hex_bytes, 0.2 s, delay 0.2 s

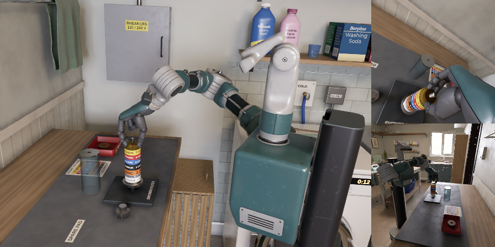R -142 395 890, 0 100 -1, -95 0 31, 23, tips 14 25 124, 24 64 126, 5 62 125, -10 43 56, -22 41 51. Base. Camera 580, 2 34 94, 100 -5 0

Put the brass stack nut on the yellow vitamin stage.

7F8801803800800800B727CD72482D80B88C8277FF86481A800800800800800800800800800
